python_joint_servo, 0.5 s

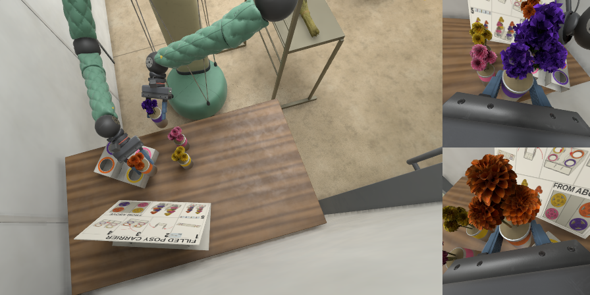R joints 23 17 -23 89 -142 49 -17, 913 -109 155, 67 48 -57, 58 -81 0, 53. L joints 82 22 -125 113 3 -72 -65, 706 -50 188, 81 -21 -55, -25 -97 0, 53. Torso joints 939. Base. Camera 1168 248 1059, -32 -4 -95, 9 99 -7
right.servo_j([0.395, 0.290, -0.407, 1.551, -2.479, 0.861, -0.299])
right.gripper.move(0.053)
left.servo_j([1.426, 0.379, -2.179, 1.980, 0.048, -1.253, -1.137])
left.gripper.move(0.053)
torso.move(0.939)
base.move(0.000, 0.000, 0.000)

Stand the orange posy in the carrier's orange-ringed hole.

right.servo_j([0.398, 0.292, -0.407, 1.558, -2.479, 0.866, -0.293])
right.gripper.move(0.044)
left.servo_j([1.426, 0.380, -2.179, 1.981, 0.048, -1.254, -1.137])
left.gripper.move(0.044)
